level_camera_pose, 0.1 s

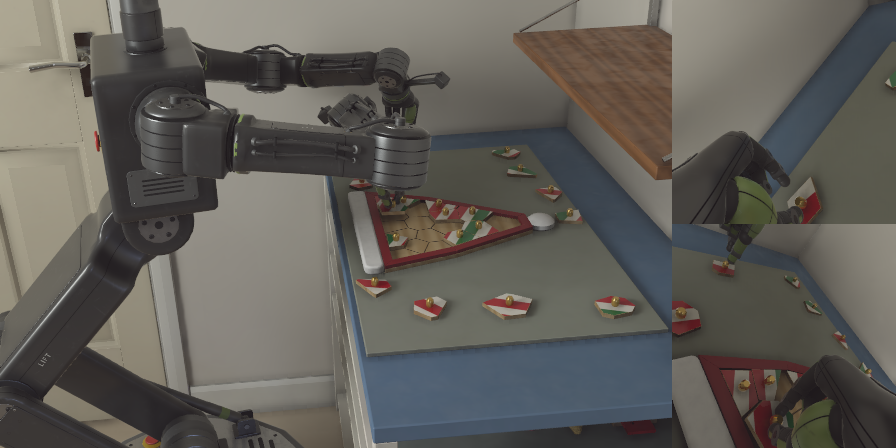R 79 705 1525, 0 100 0, 81 0 59, 1, tips 15 35 124, 16 57 125, 6 45 63, -10 42 56, -22 41 51. L 129 701 1824, -1 100 0, -25 -1 -97, 12, tips 15 -28 124, 15 -66 126, 6 -43 74, -10 -40 66, -21 -39 60. Base. Camera 757, -2 44 90, 100 4 0
R520676631500600500581500559001t500500500i500500500m500500500r500500500l500500500 L532675706499600500475499403012t500500500i500500500m500500500r500500500l500500500 B500500500

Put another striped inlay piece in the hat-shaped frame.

R520676631500600500583500556001t502513495i503487495m500499500r500500501l501499501 L532676706499600500475499403012m500500499
